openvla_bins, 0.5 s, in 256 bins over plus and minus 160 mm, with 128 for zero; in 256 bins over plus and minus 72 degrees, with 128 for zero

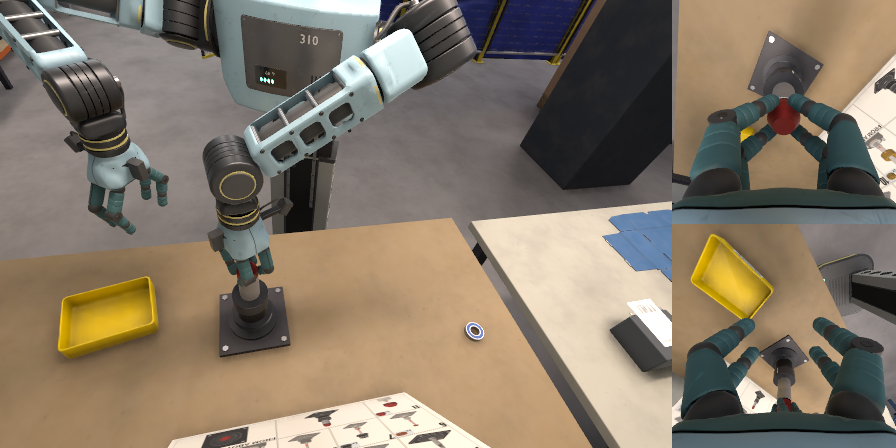R -355 -26 605, -11 68 73, 38 -65 66, 59, tips 19 -38 131, 19 38 131, -19 38 131, -19 -38 131. L -156 80 594, -11 68 73, 64 61 -47, 8, tips 19 12 129, 19 -12 129, -19 -14 130, -19 14 130. Base. Camera 1544, 11 -68 -73

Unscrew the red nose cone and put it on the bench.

128 128 128 128 128 128 137 128 128 128 128 128 128 128 128 128 128 128 128 128 128 128 132 106 104 0 128 130 129 129 123 130 129 123 131 129 133 130 128 128 128
